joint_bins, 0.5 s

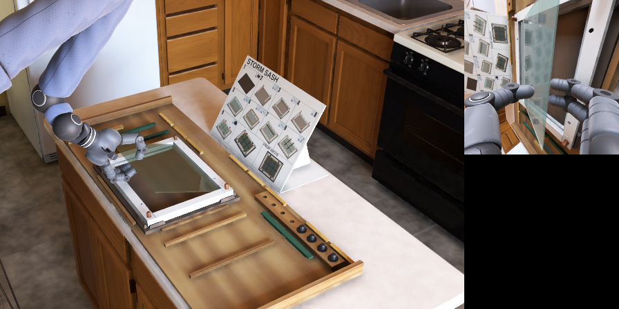R joints 112 -7 -145 141 -77 -53 65, 592 -92 112, 71 -3 -70, -70 3 -71, 24, tips 0 -24 158, 15 23 160, -15 23 160. Torso joints 836. Base. Camera -60 -1521 1150, 48 69 -54, 82 -57 1

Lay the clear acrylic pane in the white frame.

117 166 145 120 155 141 61 40 128 128 128 128 128 128 128 128 129 129 128 128 128
